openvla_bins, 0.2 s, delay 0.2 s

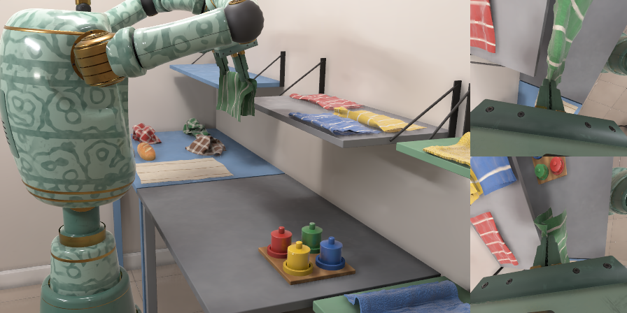R 24 -221 1484, 27 90 36, -90 36 -23, 2. L -32 -263 1637, 28 89 35, -89 38 -24, 2. Base. Camera 1408, 1 -97 -26

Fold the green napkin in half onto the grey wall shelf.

128 128 128 128 128 128 0 128 128 128 128 128 128 0 128 117 128
